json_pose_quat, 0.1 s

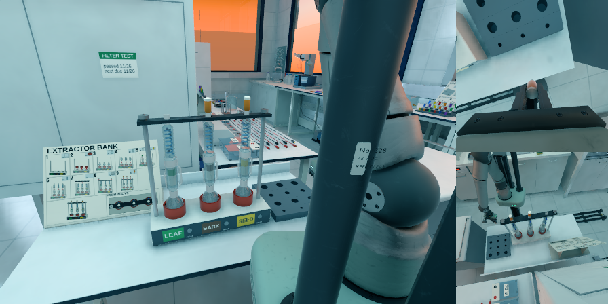R 363 -54 162, 1 0 -100, 1 -100 0, 21. Base. Camera -281 272 569, 93 0 -36, 0 -100 1
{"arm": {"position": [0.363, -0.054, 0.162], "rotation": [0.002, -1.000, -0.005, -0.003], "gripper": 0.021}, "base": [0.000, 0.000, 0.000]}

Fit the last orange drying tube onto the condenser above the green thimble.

{"arm": {"position": [0.360, -0.023, 0.214], "rotation": [0.001, -1.000, -0.005, -0.001], "gripper": 0.000}}
